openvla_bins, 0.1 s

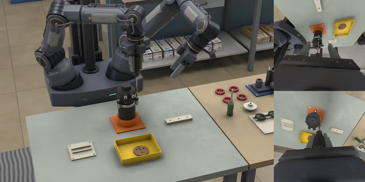R -3 -97 1816, 1 86 52, 79 -32 51, 29. L 151 -82 1816, -55 70 46, -5 52 -85, 61. Base. Camera 1146, -2 -85 -52

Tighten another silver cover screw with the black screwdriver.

133 123 130 128 118 122 43 128 128 128 128 128 128 141 128 128 128
